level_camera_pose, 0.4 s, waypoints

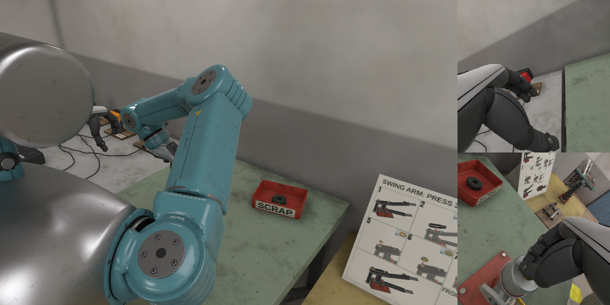R -109 484 704, 1 100 2, 89 0 -45, 1, tips 22 41 122, 21 53 123, 4 62 126. L -346 418 871, 30 95 14, -17 19 -97, 70, tips 16 -4 124, 22 -89 125, 4 -89 125. Base. Camera 1460, 0 47 88, 100 -1 0
R473621426501600502589500455001t500500500i500500500m500500500 L413605468530595514483519403070t500500500i500500500m500500500 B500500500

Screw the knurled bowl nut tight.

R471621425500600500590500455021t493486502i500515502m500505499 L413604468530595513482519404070t500501500 B500501500
